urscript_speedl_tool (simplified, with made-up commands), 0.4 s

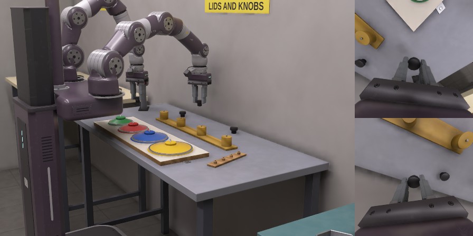R 97 416 2048, 0 100 0, -88 0 48, 31. L -188 419 2148, 0 100 0, -91 0 41, 31. Base. Camera 512, 0 24 97, 100 1 0

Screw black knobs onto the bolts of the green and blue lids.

right: speedl(in_tool([0.003, 0.001, -0.003, 0.00, 0.00, 0.00]), a=5)
right: rq_move(197)
left: speedl(in_tool([0.002, 0.002, -0.001, 0.00, -0.01, 0.00]), a=5)
left: rq_move(197)
set_base([-0.160, -0.055, 0.000])
